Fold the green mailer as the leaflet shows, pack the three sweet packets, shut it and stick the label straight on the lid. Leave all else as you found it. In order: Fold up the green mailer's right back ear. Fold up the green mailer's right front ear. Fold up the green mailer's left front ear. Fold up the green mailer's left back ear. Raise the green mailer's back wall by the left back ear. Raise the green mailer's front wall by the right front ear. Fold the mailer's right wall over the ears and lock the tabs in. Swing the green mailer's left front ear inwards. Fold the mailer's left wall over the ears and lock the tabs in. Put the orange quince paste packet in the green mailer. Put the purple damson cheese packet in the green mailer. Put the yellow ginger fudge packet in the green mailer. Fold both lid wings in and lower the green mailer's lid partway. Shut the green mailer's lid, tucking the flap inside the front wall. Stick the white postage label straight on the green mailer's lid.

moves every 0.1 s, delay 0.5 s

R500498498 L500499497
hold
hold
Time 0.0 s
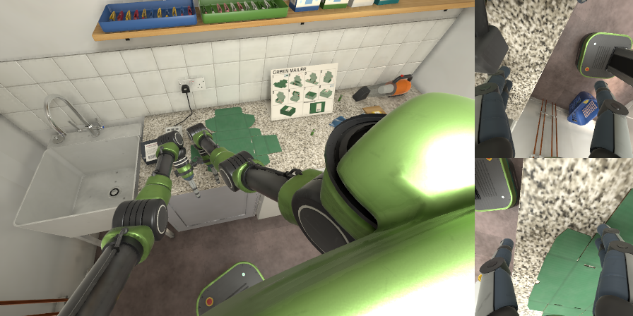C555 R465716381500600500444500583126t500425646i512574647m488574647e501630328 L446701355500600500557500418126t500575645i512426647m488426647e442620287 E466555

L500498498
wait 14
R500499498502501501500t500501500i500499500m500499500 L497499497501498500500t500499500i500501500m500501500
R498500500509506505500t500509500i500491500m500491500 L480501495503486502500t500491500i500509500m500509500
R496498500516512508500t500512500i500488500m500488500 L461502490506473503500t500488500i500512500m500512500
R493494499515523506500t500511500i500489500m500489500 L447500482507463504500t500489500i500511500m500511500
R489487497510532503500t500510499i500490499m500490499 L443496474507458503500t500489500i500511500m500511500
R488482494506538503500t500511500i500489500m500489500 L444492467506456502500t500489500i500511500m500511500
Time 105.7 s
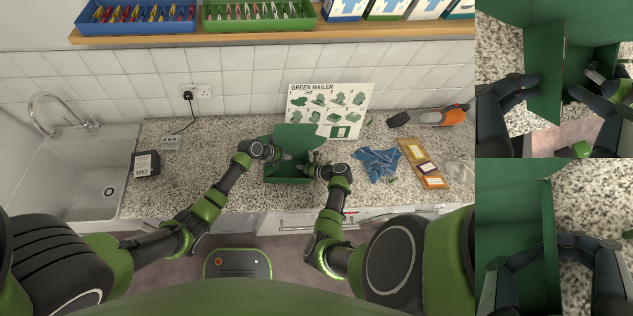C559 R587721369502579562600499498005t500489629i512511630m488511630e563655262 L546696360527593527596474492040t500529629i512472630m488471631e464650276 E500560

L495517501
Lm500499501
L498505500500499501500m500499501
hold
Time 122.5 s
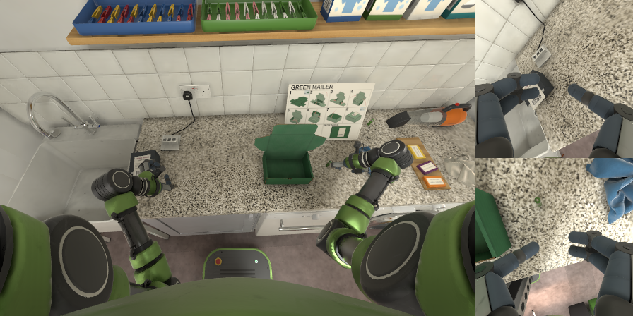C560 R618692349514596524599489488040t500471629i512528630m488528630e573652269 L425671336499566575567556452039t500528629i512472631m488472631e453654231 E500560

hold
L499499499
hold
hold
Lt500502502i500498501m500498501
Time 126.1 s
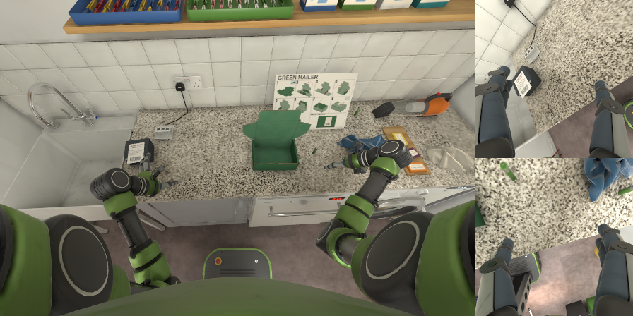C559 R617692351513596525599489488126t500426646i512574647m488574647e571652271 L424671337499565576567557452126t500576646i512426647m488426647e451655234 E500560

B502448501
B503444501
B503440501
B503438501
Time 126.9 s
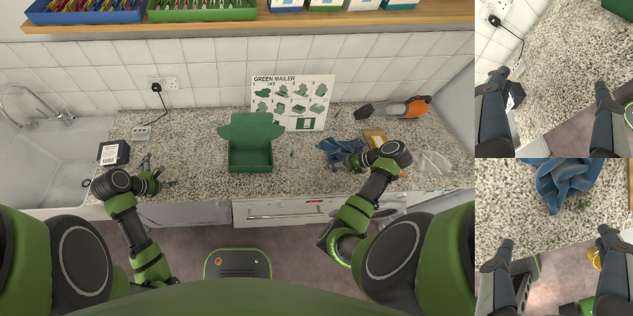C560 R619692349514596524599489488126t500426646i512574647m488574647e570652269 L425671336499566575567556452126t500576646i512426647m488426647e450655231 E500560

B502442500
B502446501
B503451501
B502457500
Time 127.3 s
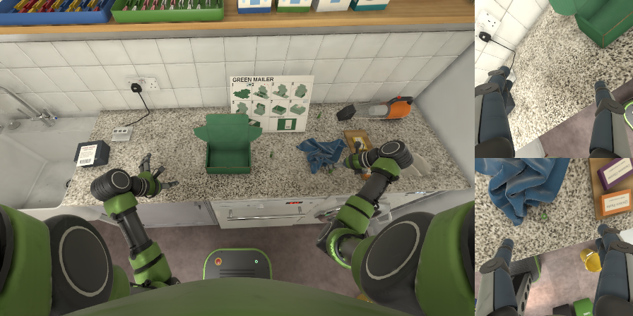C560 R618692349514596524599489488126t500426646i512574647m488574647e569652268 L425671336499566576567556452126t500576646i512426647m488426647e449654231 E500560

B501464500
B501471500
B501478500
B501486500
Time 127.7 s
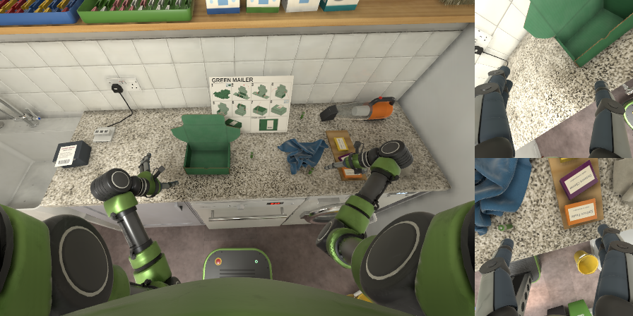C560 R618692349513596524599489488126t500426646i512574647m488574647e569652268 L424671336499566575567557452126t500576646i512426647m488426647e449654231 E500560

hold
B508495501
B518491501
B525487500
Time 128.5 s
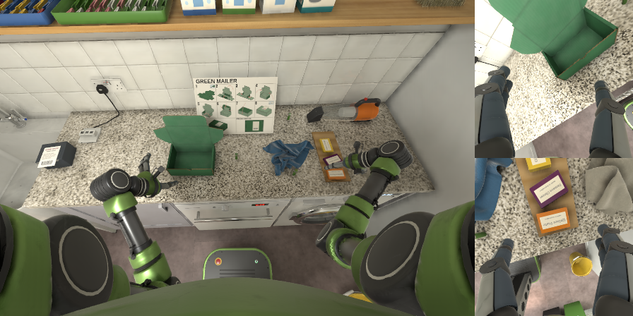C559 R618691350514596525599489488126t500426646i512574647m488574647e573652269 L425671337499565576567556452126t500576646i512426647m488426647e453655233 E500560

hold
hold
hold
hold
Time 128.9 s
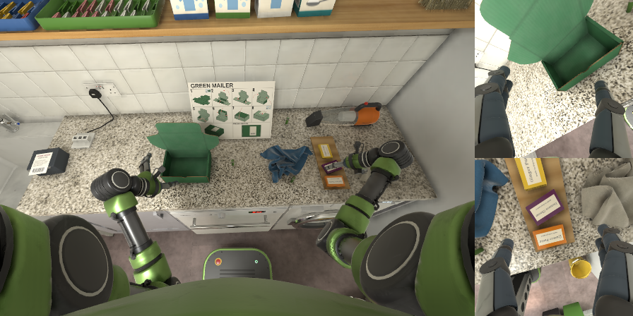C560 R617693347513596523599489488126t500426646i512574647m488574647e571651265 L424672334499566575567556451126t500576646i512426647m488426647e450654227 E500560

hold
hold
hold
hold
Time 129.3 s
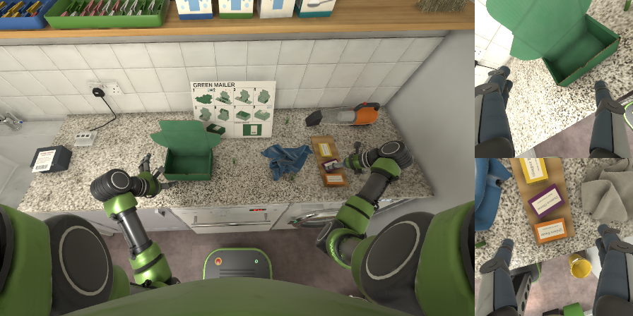C559 R619691350514596525599489488126t500426646i512574647m488574647e574652271 L425671337500565576567556452126t500576646i512426647m488426647e454654234 E500560

hold
hold
R500507500499499501500t500505500i500494500m500494500
R500515499498498501500t500512500i500488500m500488500
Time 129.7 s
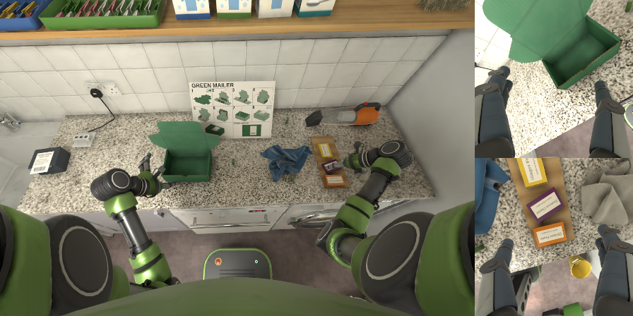C560 R618692348513596524599489488126t500426646i512574647m488574647e572652268 L425671335499566575567556451126t500576646i512426647m488426647e452654230 E500560

R500520497496497502500i500488500m500489500
R499521497495497502500t500511499i500489499m500490499
R499521497495496502500t500503500i500498500m500498500
R499522497495496503500t500512501i500491501m500491501
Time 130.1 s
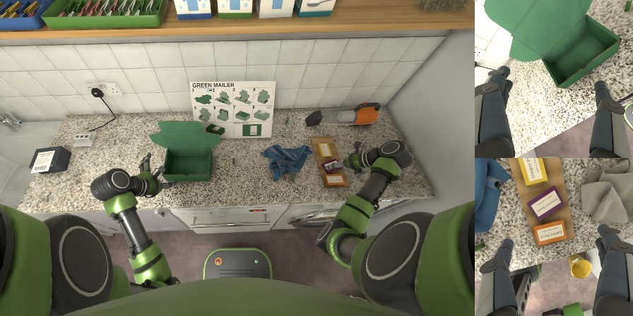C560 R619692349514596524599489488126t500426646i512574647m488574647e573652269 L425671336499566576567556452126t500576646i512426647m488426647e453654232 E500560

R499522498494496503500t500502500i500498500m500499500
R499522499494496503500t500510501i500491501m500492501
R499523499494495503500t500497499i500502499m500501499
R500523499494495503500
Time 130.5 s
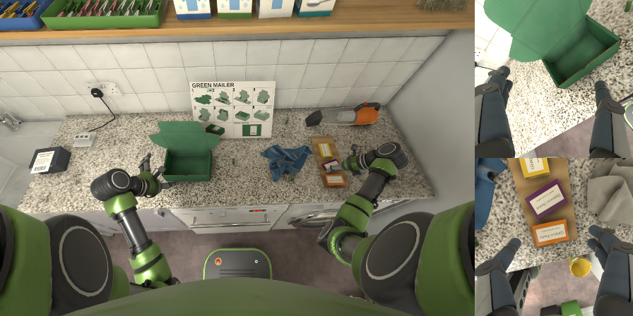C560 R618698348511597521599491492103t500439646i512559647m488560647e574651270 L425671336499566575567556452126t500576646i512426647m488426647e453654231 E500560

R500523499495496503500t500495499
R499524499496497503500i500502500
R499522499498498502500
R499519499
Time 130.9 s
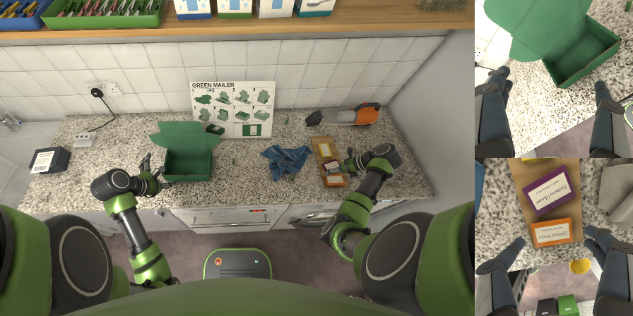C560 R618706348507599514600494497091t500446646i512554647m488555647e576650273 L425671336499566575567556452126t500576646i512426647m488426647e453654231 E500560

R500512499
hold
hold
hold
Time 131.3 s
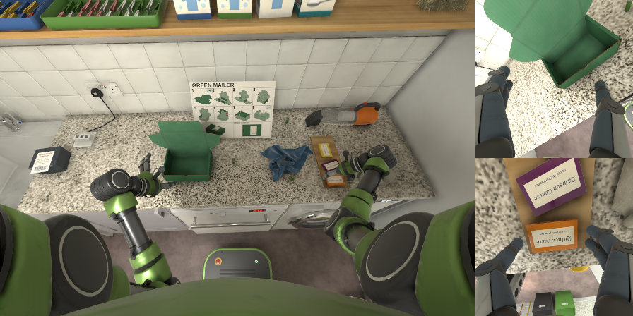C560 R618714348502600509600497502098t500442646i512557646m488557647e579648277 L425671336499566575567556452126t500576646i512426647m488426647e453654231 E500560

R499502499
hold
Rt500505500i500495500m500494500
hold
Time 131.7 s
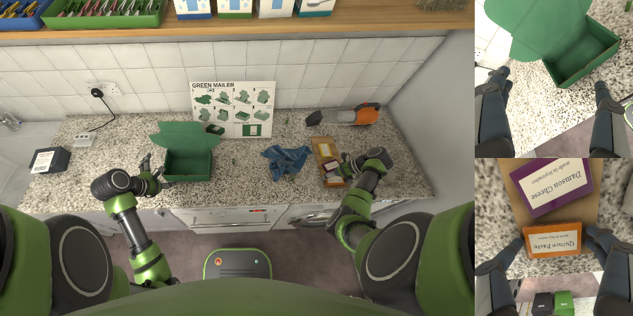C560 R618718348502600509600497502099t500442645i512558647m488557646e580647278 L425671336499566576567556452126t500576646i512426647m488426647e453654231 E500560

Rt500505500
Rt500506500i500495500m500492501
Rt500506500i500495500
Rt500506500i500495500
Rt500507501i500495500
Rt500507501i500495500
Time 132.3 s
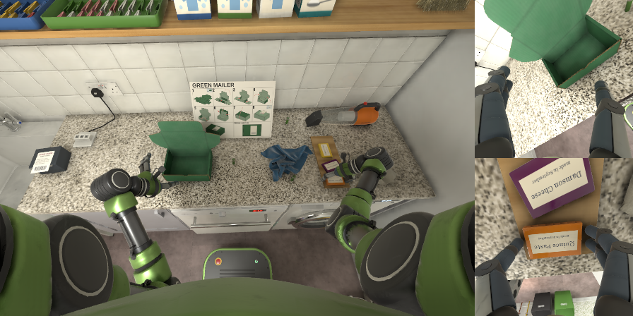C560 R618718348503600509600497503096t500443645i512554647m488558646e580647278 L425671336499566576567556452126t500576646i512426647m488426647e453654232 E500560

Rt500502501i500499500
Rt500505500i500497500m500494501
Rt500513500i500491500m500488502
Rt500521498i500484499m500482501
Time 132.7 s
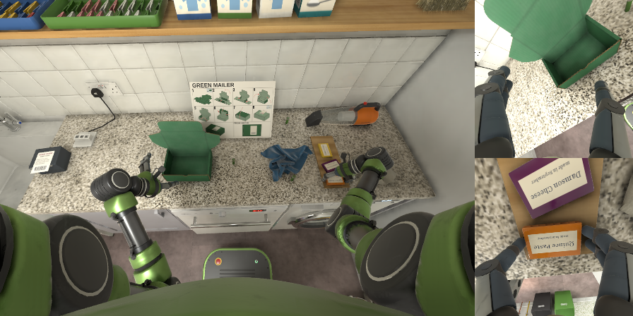C560 R618718348502600509600497502089t500447645i512549647m488557646e580647278 L425671336499566576567556452126t500576646i512426647m488426647e453654232 E500560

R499499498t500523498i500482499m500480501
R499496499m500479501
R500487499t500522498i500482499m500483501
R501474499t500522498i500480498m500491500
R500471498 L500499498
R499478498
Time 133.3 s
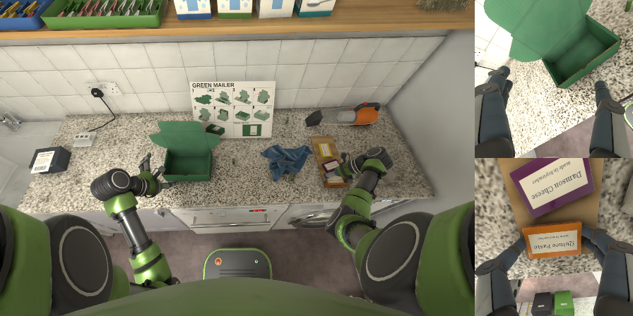C560 R618718348503600509600497503084t500450645i512548647m488555646e581647278 L425671336499566576567556452126t500576646i512426647m488426647e453654232 E500560

hold
hold
hold
R500499500
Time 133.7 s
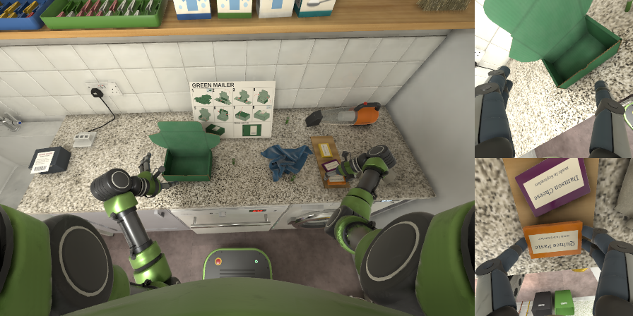C560 R618713348502600509600498502079t500452645i512548647m488549647e580647277 L425671336499566575567556452126t500576646i512426647m488426647e452654231 E500560

R496497500501500500500
R478485500505503497500
R456471499508507496500
R436465499508507497500
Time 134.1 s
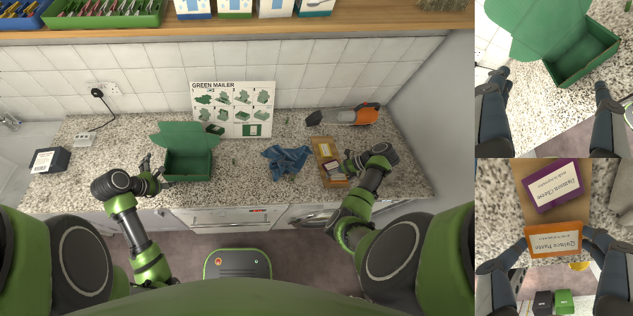C560 R618710348502600509600498502079t500452645i512548646m488549647e579648277 L425671336499566576567556452126t500576646i512426647m488426647e453654231 E500560

R425466499505504499500
R419473500500500502500
R417479501497497503500
R417485501494495503500
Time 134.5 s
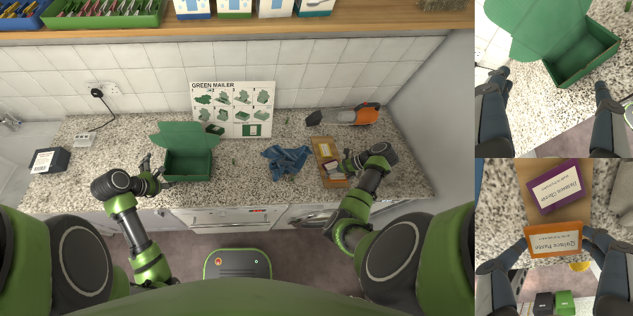C560 R614707348503599511600496501079t500452645i512549646m488549647e577648275 L425671335499566575567556452126t500576646i512426647m488426647e452654231 E500560

R416488501493495503500
R415491501
R414493501497498502500
R414494501
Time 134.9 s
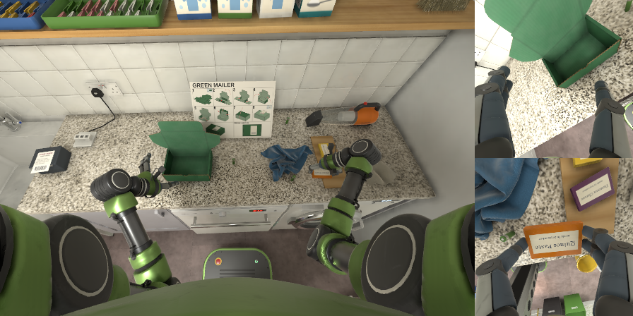C560 R591697349506599516600495496079t500452645i512549646m488549647e566654266 L425671336499566576567556452126t500576646i512426647m488426647e453654232 E500560

R414495501
R414495501
R414496502
R414496504
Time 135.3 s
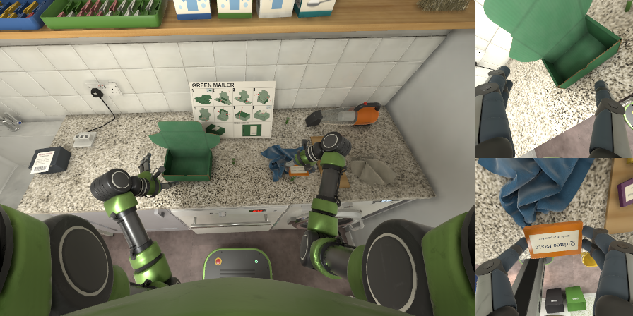C560 R564693349503600509600497501079t500452645i512549646m488549647e559655262 L425671336499566575567556452126t500576646i512426647m488426647e453654231 E500560

R415497505
R415497505
R414497506
R414498506
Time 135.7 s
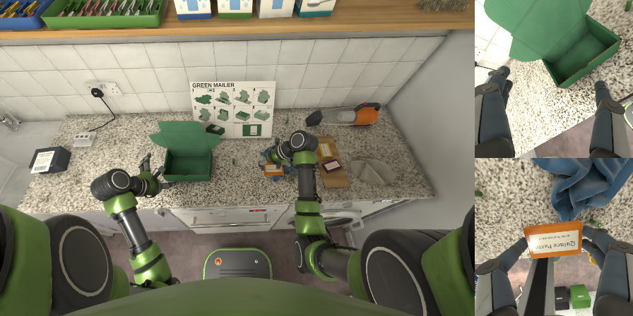C560 R536692350503600508600497502079t500452645i512549646m488549647e555655261 L425671336499566575567556452126t500576646i512426647m488426647e453654231 E500560

R414498507
R414498508500501501500
R415499509
R415501510
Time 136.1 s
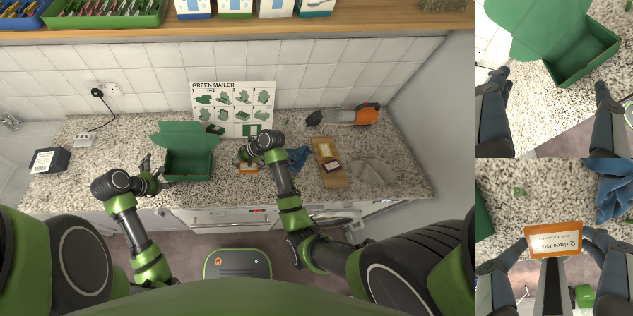C560 R508691352503600508600497502079t500452645i512549646m488549647e550654266 L425671336499566575567556452126t500576646i512426647m488426647e453654231 E500560

R415504511
R417510511
R422519511
R440538510
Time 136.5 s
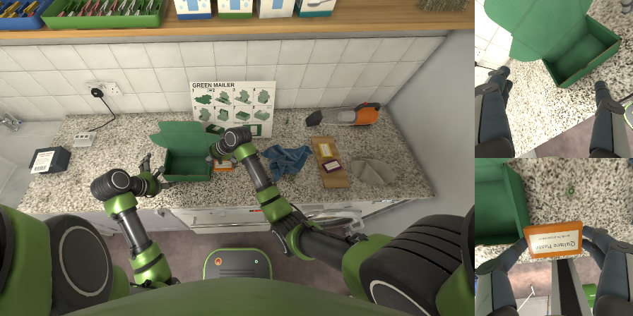C560 R480690354502600508600497501079t500452645i512549646m488549647e540651275 L425671336499566575567556452126t500576646i512426647m488426647e453654231 E500560

R461555508
R481561505
R494556503
R500542501
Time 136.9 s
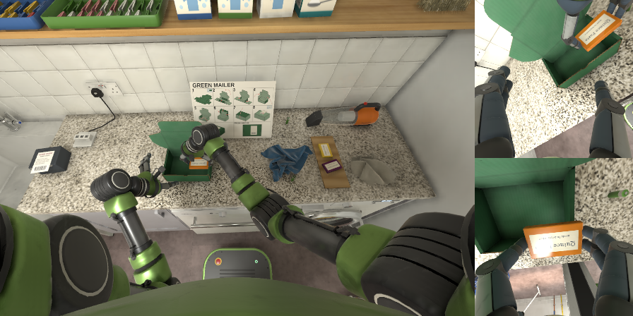C560 R453693358502600508600497501079t500452645i512549646m488549647e525643285 L425671336499566575567556452126t500576646i512426647m488426647e453654231 E500560

R503529500
R503516499
hold
R502502499501500500500
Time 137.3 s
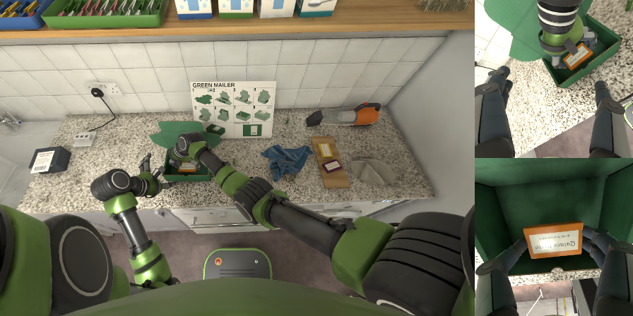C560 R439710360502600508600498501079t500453645i512549646m488549647e513632293 L426671335499566575567556452126t500576646i512426647m488426647e454654231 E500560

hold
hold
hold
R501499499500500500500t500520499i500478499m500489500
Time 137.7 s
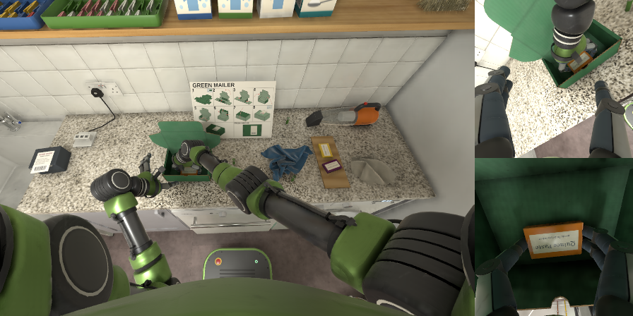C560 R439719361502600508600498501079t500453645i512549646m488550647e508625299 L425671335499566576567556452126t500576646i512426647m488426647e454654231 E500560

hold
hold
hold
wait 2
R501499499
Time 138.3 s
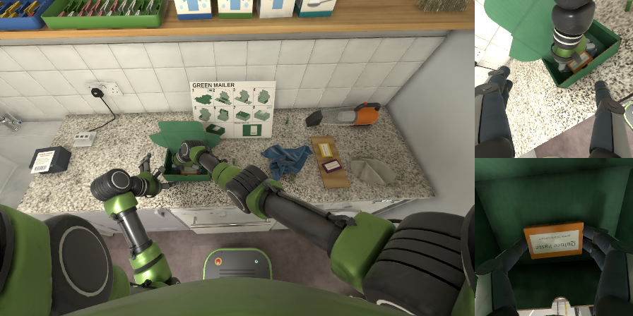C560 R439719361502600509600498501079t500453645i512549646m488550646e508624299 L425671336499566576567556452126t500576646i512426647m488426647e453654231 E500560

hold
Rt500514499i500484500m500492500
Rt500504500i500495500m500498500
Rt500499500i500501500m500501500
Rt500498500i500502500m500502500
Rt500497500i500503500m500503500
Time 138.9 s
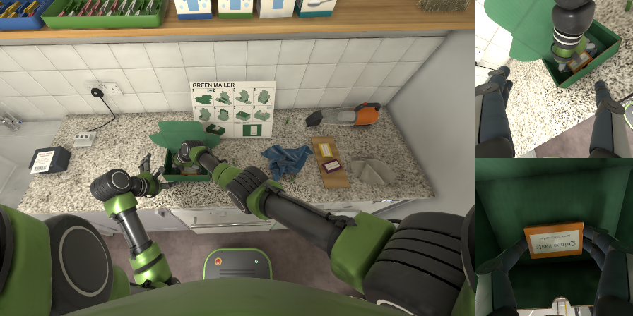C560 R439719361502600509600498501079t500453645i512549646m488550646e508625299 L425671336499566576567556452126t500576646i512426647m488426647e453654231 E500560

Rt500495500i500504500m500504500
Rt500489500i500507500m500507500
Rt500489500i500504500m500504500
Rt500490500m500501500
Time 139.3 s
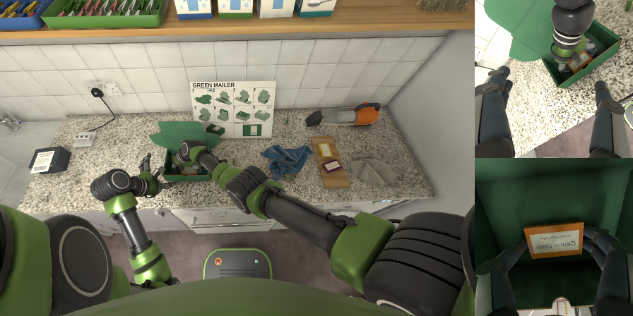C560 R439719361502600509600498501082t500452645i512551646m488551646e508625299 L425671336499566575567556452126t500576646i512426647m488426647e453654231 E500560

Rt500498500
R501496499t500502500i500499500
R502484499
R503469498
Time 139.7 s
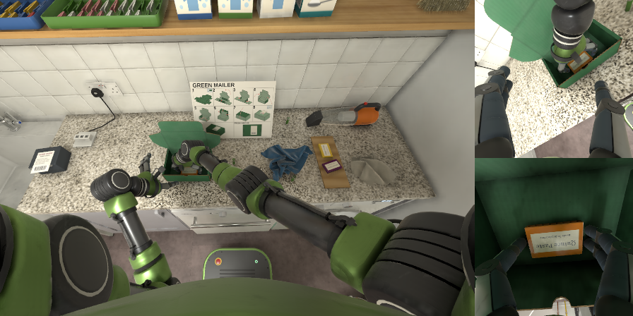C560 R439719361502600509600498501091t500447645i512555647m488555647e508625299 L425671336499566575567556452126t500576646i512426647m488426647e454654231 E500560

R505447497
R510433495
R528433494500499499500
R549443494500497499500
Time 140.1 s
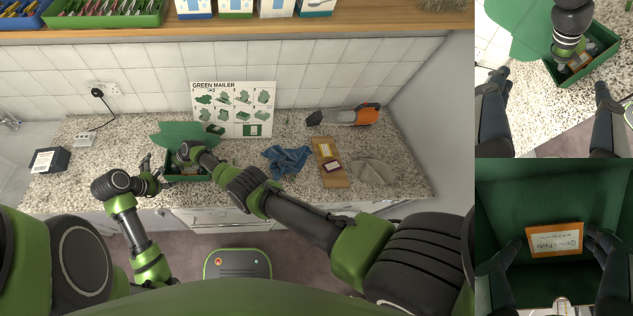C560 R439719361502600509600498501099t500440645i512557647m488557646e508625299 L425671335499566575567556452126t500576646i512426647m488426647e454654231 E500560

R568461495500495499500
R579475496499493499500
R585488496499492499500
R587495497499492499500
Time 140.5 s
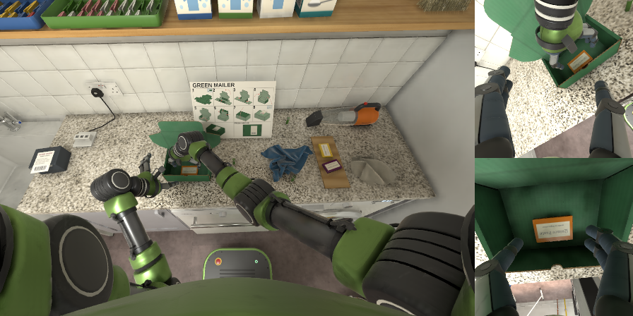C560 R440702360501600509600499501098t500442645i512556647m488557646e514633293 L425671335500566575567556452126t500576646i512426647m488426647e454654231 E500560

R587499497499493500500
R587501498500493500500
R588502499500493499500
R588503500500494499500
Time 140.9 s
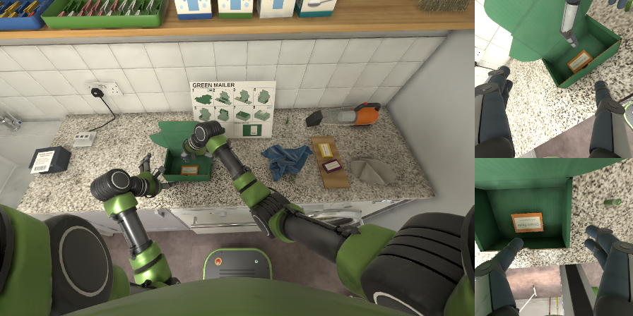C560 R461689359501600509600498506098t500442645i512556647m488557646e526643286 L425671336500566576567556452126t500576646i512426647m488426647e453654231 E500560

R587504501499494499500
R587505502499495500500
R587505503499495500500
R587505503500496500500
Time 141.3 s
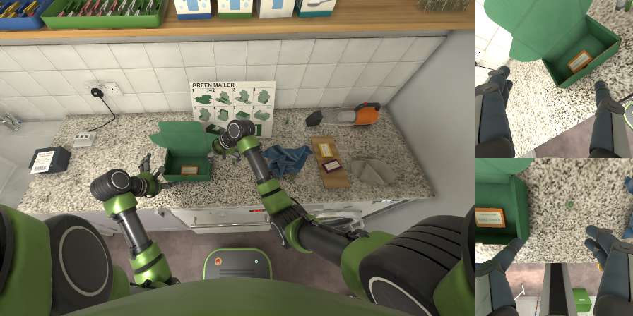C560 R489689359500600510599498515098t500442645i512556647m488557646e539649279 L425671336500566576567556452126t500576646i512426647m488426647e453654231 E500560

R587505504501497499500
R586506504502498499500
R586506504505500499500
R586506505508503499500
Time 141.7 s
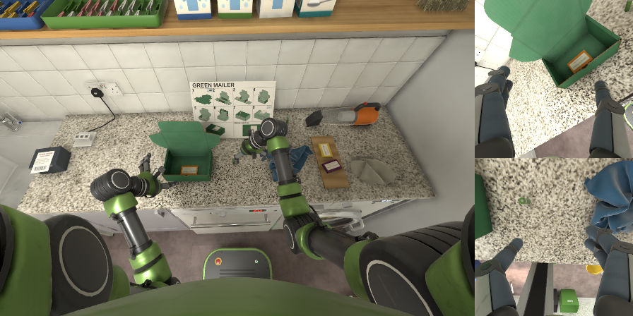C560 R517690360500600509598498521098t500442645i512556647m488557646e549652275 L425671336500566576567556452126t500576646i512426647m488426647e453654231 E500560

R586506505509504498500
R586507505509504496500
R586507506508503495500
R586506506507502494500
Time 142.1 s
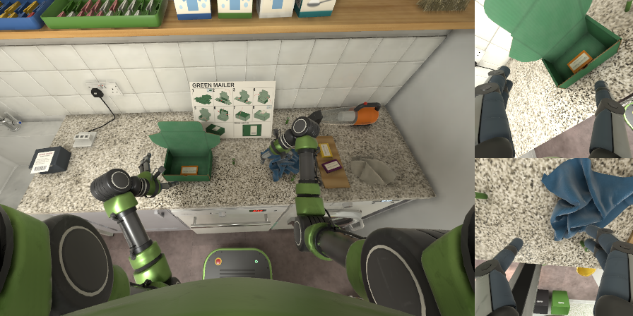C560 R545691361499599511597498524098t500442645i512556647m488557646e556652275 L425671336500566576567556452126t500576646i512426647m488426647e453654231 E500560

R585506506506501493500
R585506506504500493500
R585506506502498493500
R579505506500497494500
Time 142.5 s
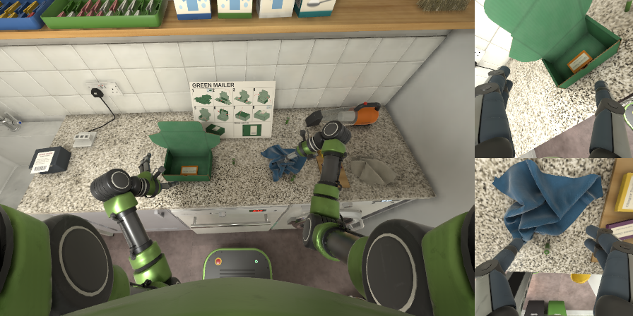C560 R573694363502598520598494520098t500442645i512556647m488557646e562652274 L425671336499566576567556452126t500576646i512426647m488426647e453654231 E500560

R555503504
R529501501
hold
hold
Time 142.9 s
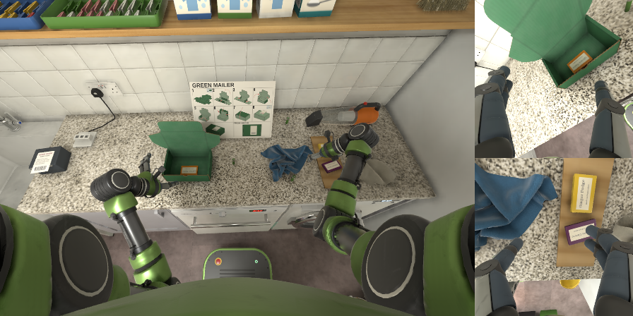C560 R601696366508596526597487519098t500442645i512556647m488557646e571649278 L425671336499566576567556452126t500576646i512426647m488426647e453654231 E500560

R499498499500500499500
R499499499i500501500
R500505500498499501500m500501500
R501515500495497503500
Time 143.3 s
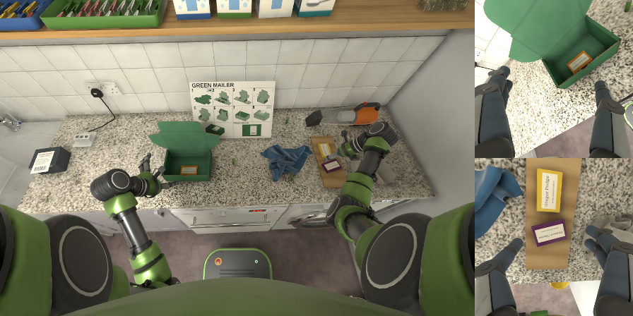C560 R618697367511596526596483521098t500442645i512556647m488557646e580644285 L425671335499566575567556452126t500576646i512426647m488426647e452654231 E500560

R501523500492495505500
R502526500489493506500
R501526499489492506500
R501525499490493506500
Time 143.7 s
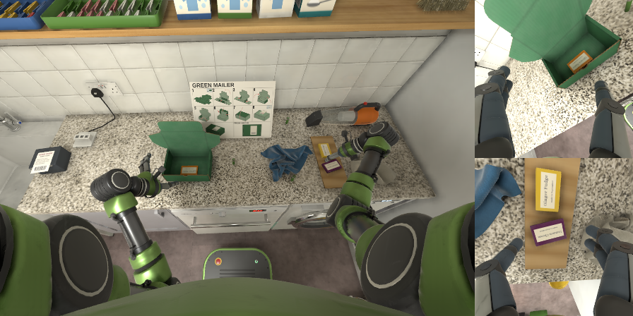C560 R619697367512596526596482521098t500442645i512557647m488557646e581644285 L425671336499566576567556452126t500576646i512426647m488426647e453654231 E500560

R499524499492495505500
R499524498
R499523498
R499521498
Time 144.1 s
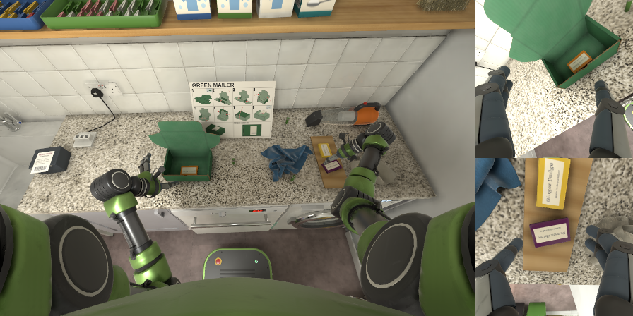C560 R620705367505598517595490528098t500442645i512557647m488557647e584640290 L425671336499566575567556452126t500576646i512426647m488426647e453654231 E500560

R499515499
R499508499
hold
Rt500500501
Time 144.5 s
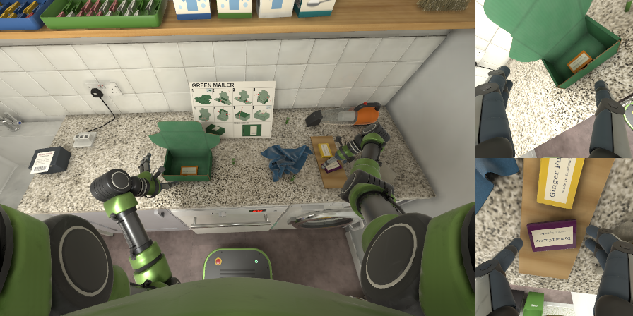C560 R619714367499600509594498534098t500442645i512557647m488557647e590632299 L425671335499566575567556452126t500576646i512426647m488426647e453654231 E500560

Rt500500501
hold
Rt500506500i500495500m500495500
R499502499501500499500t500505500
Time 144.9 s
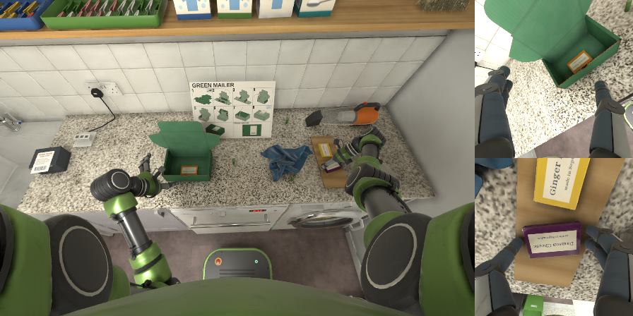C560 R620718367499600508594498534099t500441645i512557647m488557646e592628303 L425671336499566576567556452126t500576646i512426647m488426647e453654231 E500560

Ri500495500m500494500
R499502499t500507501i500495500
Ri500495500m500493501
Ri500495500m500493501
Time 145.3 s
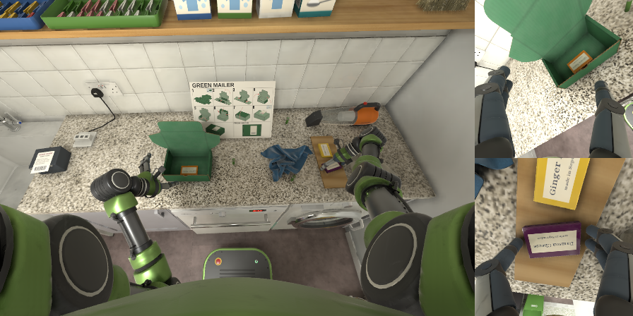C560 R620718367498600508594499534099t500441645i512557647m488558646e593627303 L425671336499566576567556452126t500576646i512426647m488426647e453654231 E500560

Ri500495500
Ri500501500
Ri500501500
Rt500502501
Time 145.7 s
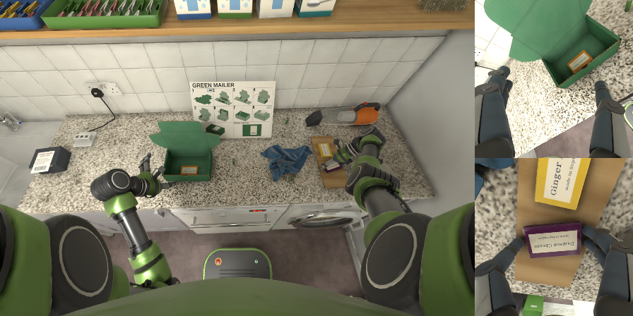C560 R620718368499600509594498534094t500442645i512551647m488556646e593627303 L425671336499566576567556452126t500576646i512426647m488426647e453654231 E500560

hold
Rt500503501i500499500m500498501
Rt500512501i500493500m500492501
Rt500520501i500487500m500486501
R499502499t500525499i500484499m500482500
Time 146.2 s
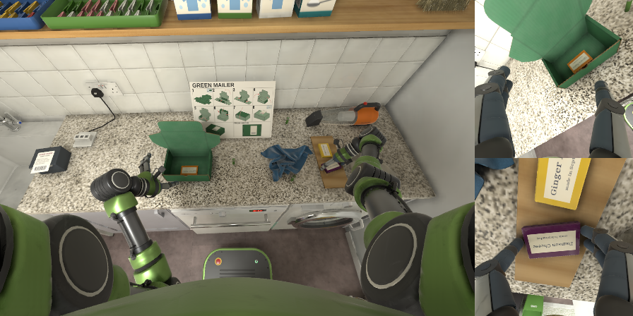C560 R620718368499600509594498534093t500442645i512549647m488555646e593627303 L425671336499566576567556452126t500576646i512426647m488426647e453654231 E500560

R500499499t500523499i500486499m500482500
R500493499t500523499i500481498m500485500
R500481498t500522498i500477497m500486499
R499471498
R499474498
R498484498
